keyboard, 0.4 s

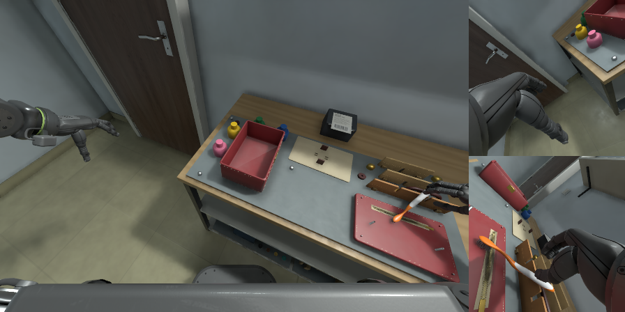R 559 443 199, -13 86 50, -53 -48 70, 28, tips 12 19 104, 20 60 106, 5 60 105, -8 34 56, -18 33 50. L -370 352 314, 0 100 0, -34 0 -94, 81, tips 13 10 103, 18 -89 104, 3 -90 105, -11 -90 102, -24 -88 86. Base. Head 0 52. Camera 1310, 0 79 62, 100 0 0

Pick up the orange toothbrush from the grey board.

R> a1 f33 w8 i1 q1 j1
